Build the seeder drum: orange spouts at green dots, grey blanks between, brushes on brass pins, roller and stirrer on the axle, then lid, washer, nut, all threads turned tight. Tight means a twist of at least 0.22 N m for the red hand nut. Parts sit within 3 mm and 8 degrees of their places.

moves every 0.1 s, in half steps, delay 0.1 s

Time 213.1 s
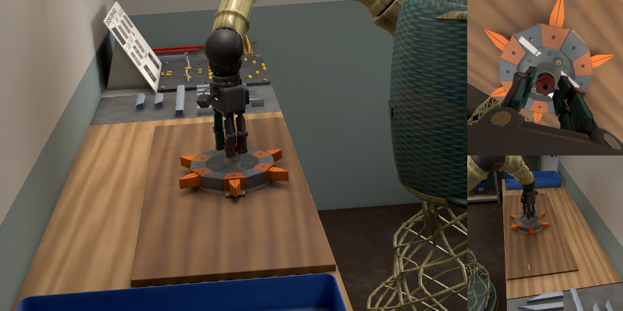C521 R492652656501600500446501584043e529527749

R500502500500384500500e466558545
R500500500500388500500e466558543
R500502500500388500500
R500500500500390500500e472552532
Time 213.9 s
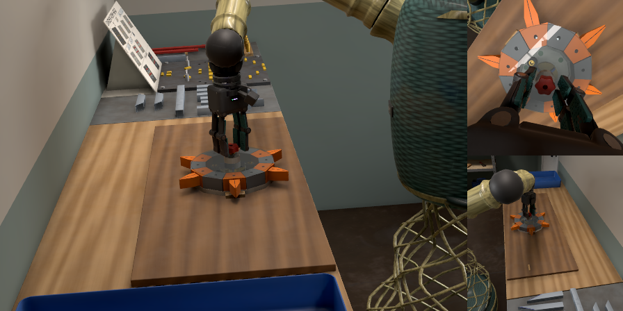C521 R492652656500600501431501428043e515553766

R500500500500394500500
R502500500500394500500e485542518
R502500500500394500500e485542516
R500502500500408500460
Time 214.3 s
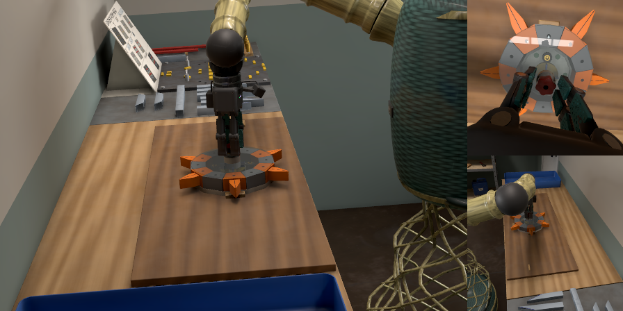C521 R492652656500600500493500400043e512560769

R500500500500448500460
R500500498500484502460e498508502
R500500500502498500490
R500500500500514500490
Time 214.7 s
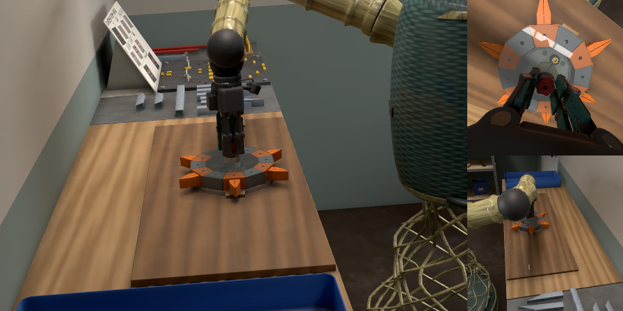C521 R492652656499600500526500403032e511565771

R500500500500554500490e505482493
R500500500500590500500
R500500500500604500500e513460484
R500500500500606500500e513464484
